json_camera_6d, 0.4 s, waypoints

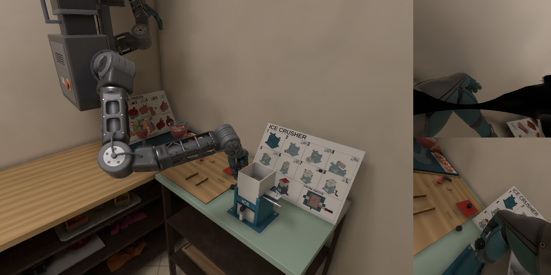R 124 141 966, 11 92 37, 46 -38 80, 17, tips 16 24 125, 15 69 125, 7 44 70, -10 41 62. L -339 -696 1516, 0 91 42, -77 27 -57, 96, tips 15 12 123, 21 -106 124, 4 -106 125, -13 -107 122. Base. Camera 1551, 0 -91 -42
{"right": {"position": [0.124, 0.141, 0.966], "rotation": [-0.879, -0.085, 0.469, 0.464, -0.378, 0.801], "gripper": 0.017, "thumb": [0.016, 0.024, 0.125], "index": [0.015, 0.069, 0.125], "middle": [0.007, 0.044, 0.070], "ring": [-0.010, 0.041, 0.062]}, "left": {"position": [-0.339, -0.696, 1.516], "rotation": [0.633, 0.327, -0.702, -0.774, 0.266, -0.575], "gripper": 0.096, "thumb": [0.015, 0.012, 0.123], "index": [0.021, -0.106, 0.124], "middle": [0.004, -0.106, 0.125], "ring": [-0.013, -0.107, 0.122]}, "base": [0.000, 0.000, 0.000]}

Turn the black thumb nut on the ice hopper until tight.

{"right": {"position": [0.124, 0.134, 0.963], "rotation": [-0.879, -0.080, 0.471, 0.464, -0.376, 0.802], "gripper": 0.020, "thumb": [0.015, 0.023, 0.125], "index": [0.015, 0.071, 0.125], "middle": [0.006, 0.044, 0.073], "ring": [-0.010, 0.040, 0.066]}, "left": {"position": [-0.339, -0.696, 1.516], "rotation": [0.633, 0.327, -0.702, -0.774, 0.266, -0.575], "gripper": 0.096, "thumb": [0.015, 0.012, 0.123], "index": [0.021, -0.106, 0.124], "middle": [0.004, -0.106, 0.125], "ring": [-0.013, -0.107, 0.122]}, "base": [0.000, 0.000, 0.000]}
